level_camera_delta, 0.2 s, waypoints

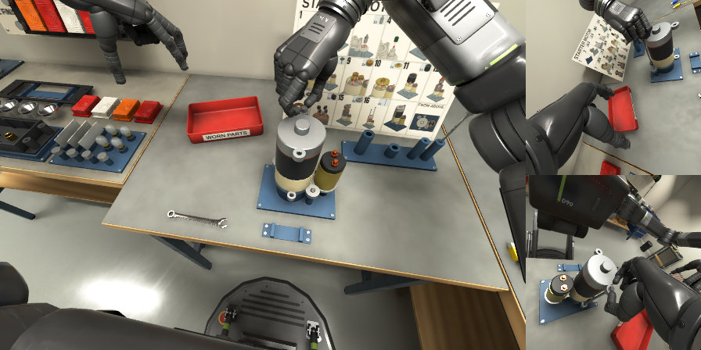R 59 248 291, -10 99 -9, -74 -13 -66, 7, tips 17 31 106, 18 63 108, 6 44 73, -10 40 62, -21 39 56. L -203 202 359, 1 100 0, -91 1 -42, 94, tips 15 8 124, 24 -101 125, 6 -102 125, -10 -41 66, -21 -39 59. Base. Camera 1266, -2 84 54, 100 2 0

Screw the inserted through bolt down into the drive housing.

R501500500500498499499t500499500i500500500m500500501r500500501l500500501 L501499499500500500500t500500500i500501500m500500500r500500500l500500500 B500500500
